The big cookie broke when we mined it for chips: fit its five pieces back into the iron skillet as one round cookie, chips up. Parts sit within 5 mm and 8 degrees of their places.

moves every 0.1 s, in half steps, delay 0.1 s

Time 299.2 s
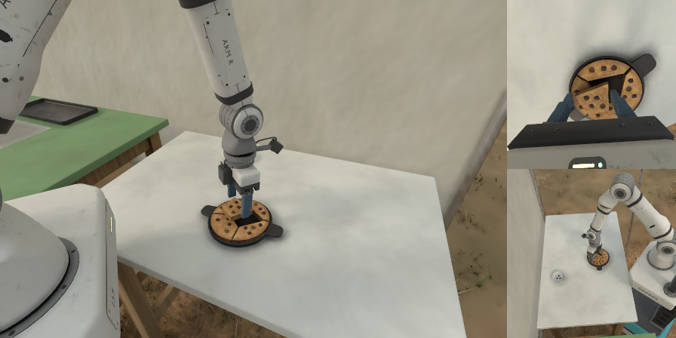C533 R487608374491600502547506412069e469462349

hold
R500500500500500500494
hold
hold
hold
R498488500500500500494
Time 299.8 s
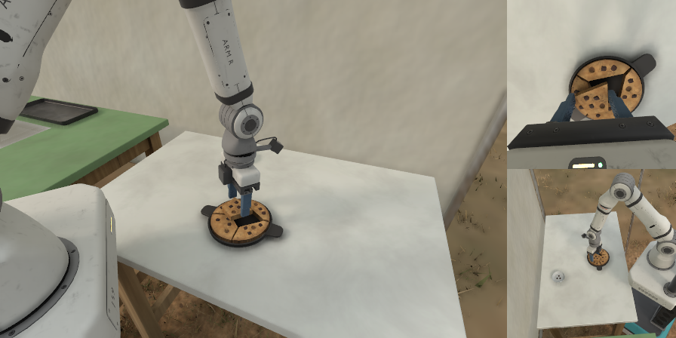C533 R487608374491600502547506412061e469462349

R500478498
R505480495499504496500
R514488490499510494500
R523498484496516493500
R528502481496520493500
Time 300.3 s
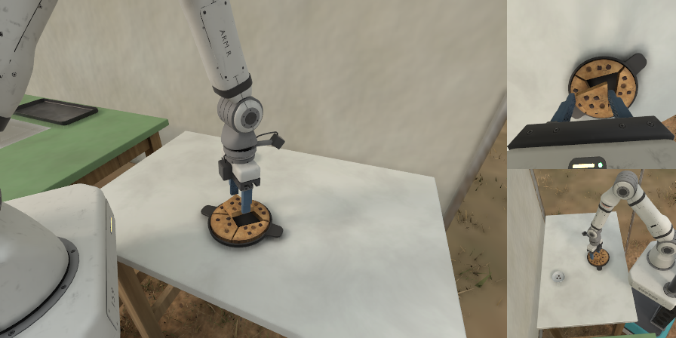C533 R488604373494600502543504410060e467459347

R524504482496516491500
R516504490498510492500
R507502496499506494500
R501500498500502498500
hold
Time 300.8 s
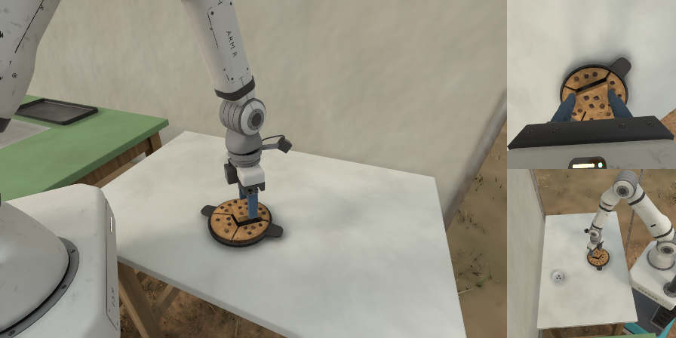C533 R493605369500600500533500406060e468460346

R500500500
hold
R500504502
R500508502
R500514502
R500516502
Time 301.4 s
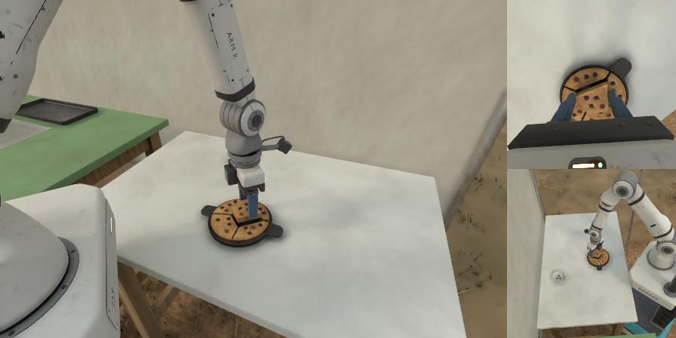C533 R493606370500600500533500406060e469460346

R500516500
R500514498
R500512498
R500508500
hold
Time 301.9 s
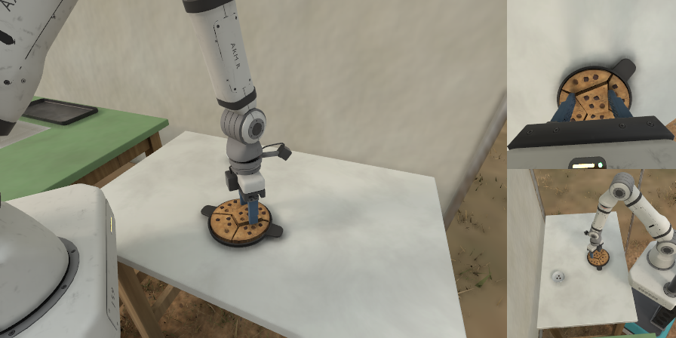C533 R493610370500600500533500406060e471463348

R498502500500500500510
R498500500500500500506
R500500500
hold
hold
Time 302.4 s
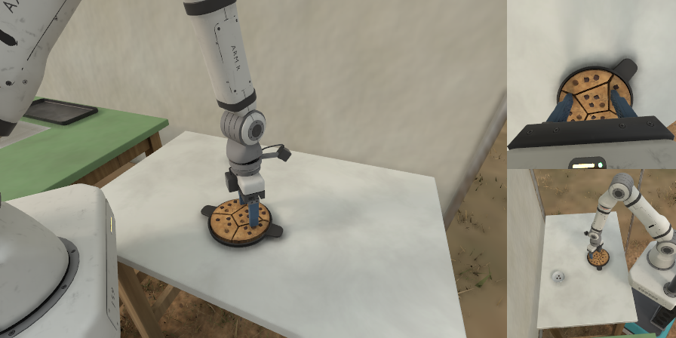C533 R493611370500600500533500406070e471464349

hold
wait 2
R500488500
R500474500
R498460499
R494452493500500500530
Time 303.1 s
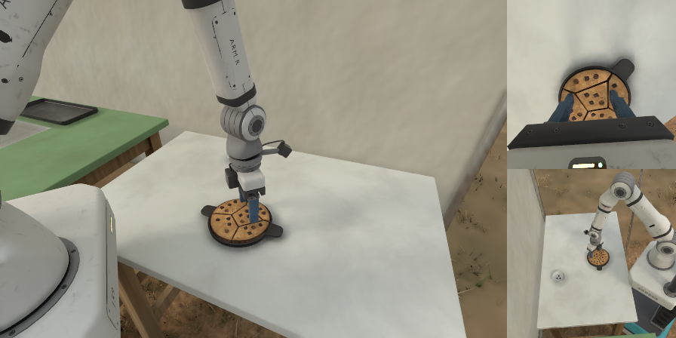C533 R493608370500600500533500406066e470462348

R484430483
R471408472
R463406466
R463422466
R474446475
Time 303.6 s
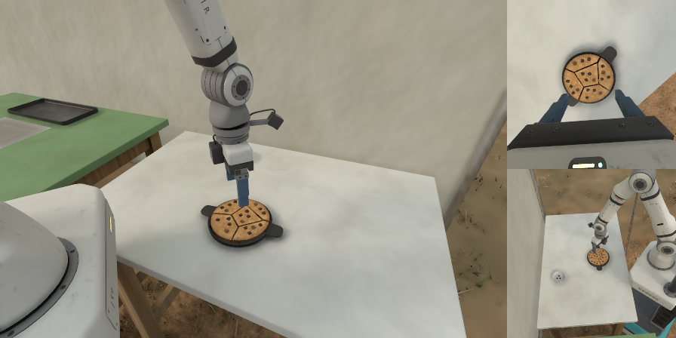C533 R487587364500600500533500406091e456448335

R485466487
R492484494
hold
hold
hold
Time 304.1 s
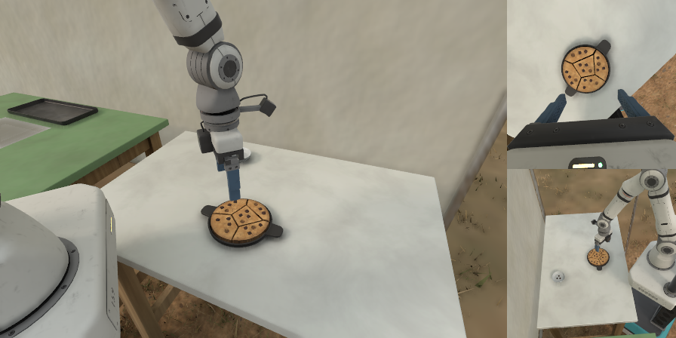C533 R484581361500600500533500406096e449442328

hold
hold
hold
hold
hold
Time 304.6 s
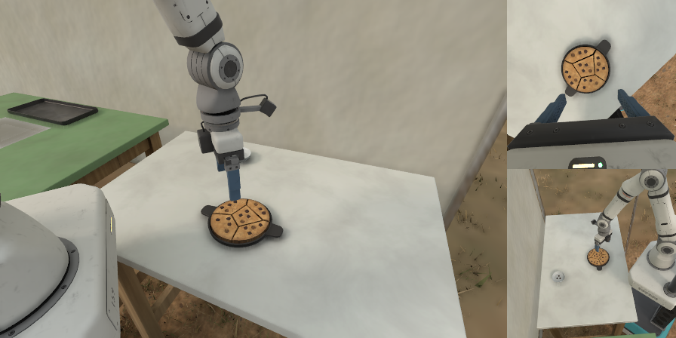C533 R484581361500600500533500406096e449442328

done
